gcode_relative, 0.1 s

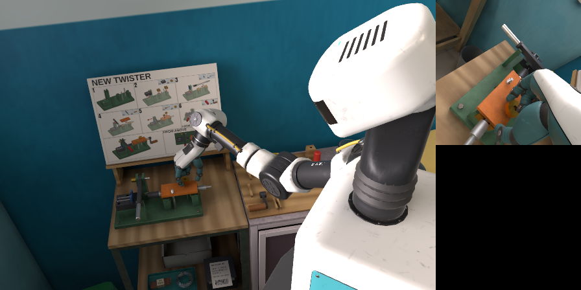R 586 -317 107, 0 0 -100, 55 83 0, 24, tips 15 22 124, 15 77 125, 6 43 75, -10 40 66, -21 39 60. Base. Camera -39 363 911, 48 -65 -59, -83 -55 -7

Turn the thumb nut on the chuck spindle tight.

G91 G1 X1.5 Y-1.0 Z-0.8 A0.0 B0.0 C0.0 S22.0
